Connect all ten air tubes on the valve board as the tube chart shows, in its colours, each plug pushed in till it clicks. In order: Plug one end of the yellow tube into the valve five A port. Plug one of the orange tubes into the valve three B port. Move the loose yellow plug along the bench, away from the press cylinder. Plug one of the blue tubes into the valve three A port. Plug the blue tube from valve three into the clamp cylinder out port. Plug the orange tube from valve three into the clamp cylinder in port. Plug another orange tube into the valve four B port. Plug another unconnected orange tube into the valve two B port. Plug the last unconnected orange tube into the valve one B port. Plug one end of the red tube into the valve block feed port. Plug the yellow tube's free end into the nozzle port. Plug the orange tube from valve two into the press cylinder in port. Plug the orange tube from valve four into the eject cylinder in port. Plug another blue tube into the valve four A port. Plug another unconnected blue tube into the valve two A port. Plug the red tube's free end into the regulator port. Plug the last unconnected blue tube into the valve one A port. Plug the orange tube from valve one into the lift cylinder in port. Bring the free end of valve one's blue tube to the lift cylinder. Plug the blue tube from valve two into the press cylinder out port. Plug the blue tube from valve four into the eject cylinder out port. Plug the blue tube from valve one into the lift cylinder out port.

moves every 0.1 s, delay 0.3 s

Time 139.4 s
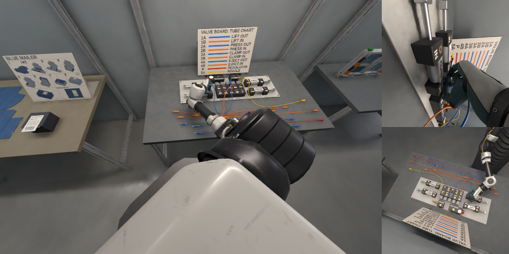C560 R534660411574564521474498597001t512536605i519559609m507545563r490544556l478542551e539617307 E455560

R500499499t507514493i503485490m500499502r500499502l500499501
R500497499t506503499i501496496m500499506r500498506l501499503
R500496499t505494502i499505499m500498508r500496507l501498507
R500495499t504493503i499507499m500499508r500498508l500499505
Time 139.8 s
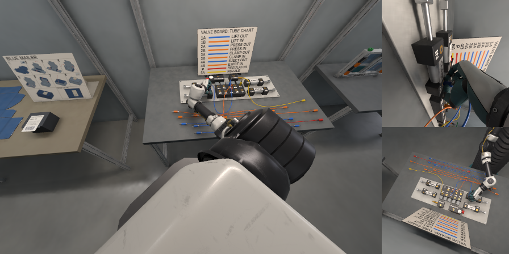C560 R534660411574564521474499597001t513536605i519559609m507545563r490543556l478542551e539617307 E455560

R500493499500500500500t502493502i499507500m500499505r500499506l500499503
R501492500499500505500t500497500i499503500m499500503r500501505l500500502
R502492500497500510500t500500498m499501503r499501504
R503492500496500515500t499501499i500499500l500500502
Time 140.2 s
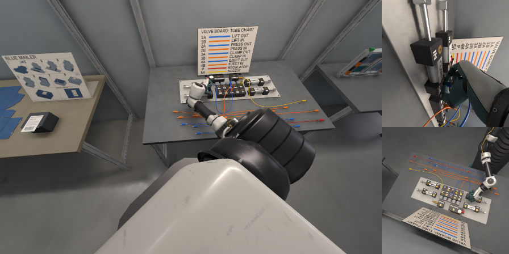C560 R534659410574564520474500597008t518530607i518564607m507543572r490540564l478539557e540617306 E455560

R503494500495500519500m500501503
R503495500494500521500r500500501
R502495500494500521500
R502495499494500521500
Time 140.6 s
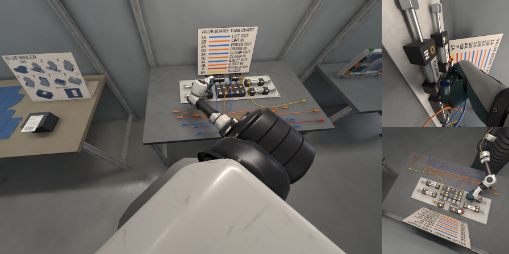C560 R534657410564575517474500597010t517529606i517565608m506544574r490540568l478539559e547614307 E455560

R502494500494500520500r500500499
R503493500495500518500
R503493500496501515500
R503493499497501510500r500500499
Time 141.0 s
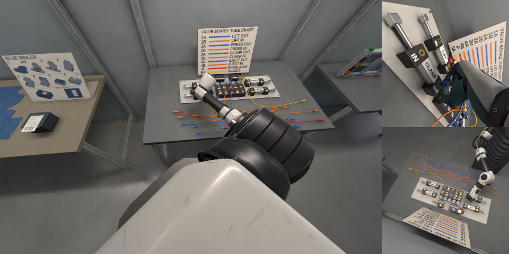C560 R534657410541590511474500597010t517529607i518565608m506544575r490540568l478539559e559608310 E455560

R502493500499500505500m500501500
Rm500500499
hold
hold
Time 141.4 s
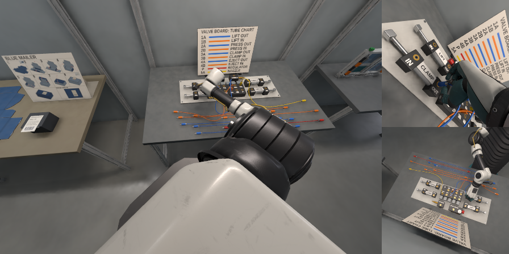C560 R534655410526596507475500597010t517529607i518565608m506544576r490540567l478539559e565602312 E455560

hold
hold
Rt500505500i500495500
hold
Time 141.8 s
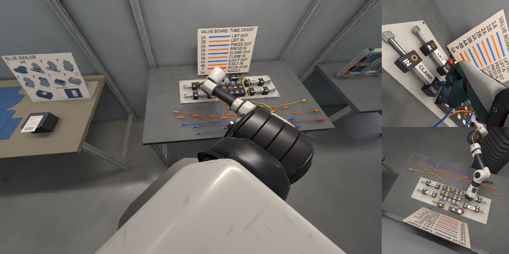C560 R534654410525597507474500597010t517529607i518565608m506544575r490540567l478539559e566602312 E455560

Ri501495500
Ri501495500
Ri500495500
Rt500501500i500495500
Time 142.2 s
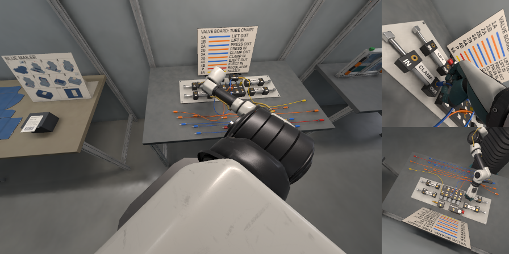C560 R534654410525597507474500597004t517533607i518561608m506544575r490540567l478539559e566602312 E455560

Rt500503500i500497500
Ri500501500
Rt501503498i501495498m500500499r500500499
Rm500500498r500500498l501500499
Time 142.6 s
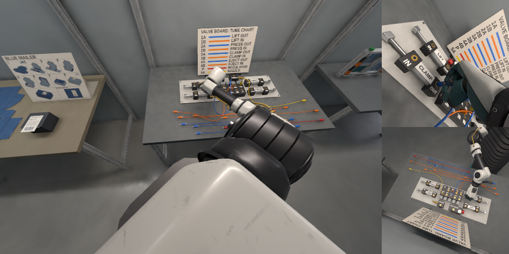C560 R534654410525597507474500597000t517535607i518556608m506544574r490540567l478539559e566602312 E455560

Rm500500497r500500497l501500498
Rt501503498
Ri501495498
Rt500504498
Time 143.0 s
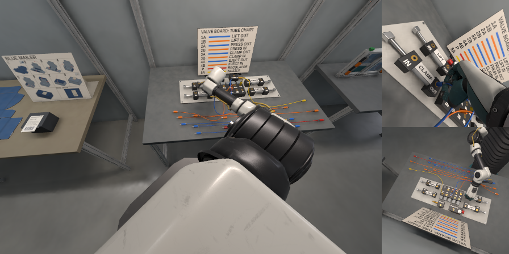C560 R534654410525597507474500597000t518535606i519556608m506544573r490540565l479539559e566602312 E455560

Rm500500499
R500500498
R499502498
R499504498
R500506498
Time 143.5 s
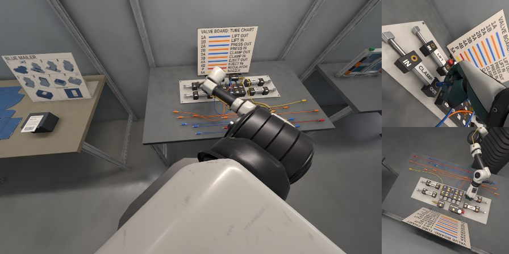C560 R534654410525597507474500597000t518535606i519556608m506544571r490540564l479539557e566602312 E455560

R500508498
R500510497
R500512497
R500514497
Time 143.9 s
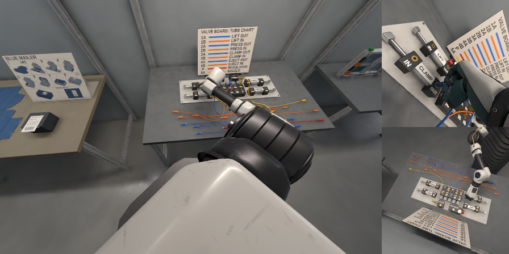C560 R533655411525597508474499597000t517535606i519556607m506544571r490540564l479539557e565603312 E455560

R500516497
R500517497
R501517497
hold
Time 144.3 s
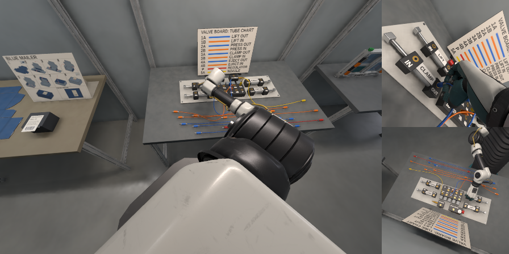C560 R533655412525597508474498597000t516535605i519556607m506544570r490540564l479539557e564603313 E455560

hold
R501507498t502502501i500496500
R500498498t502499501i499501501m500500502r500500501l500500501
R499495499t502495502i499507501m500499503r500500502l500500502
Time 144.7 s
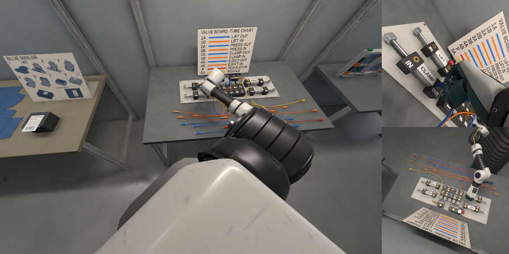C560 R533656412524597509474498596000t515536604i519556606m506544570r490540564l479539557e563604313 E455560

R499493499t502494502i499509501m500499503
R497489498t501494503m500500503
R496483497t500498500
R494473497500501502500
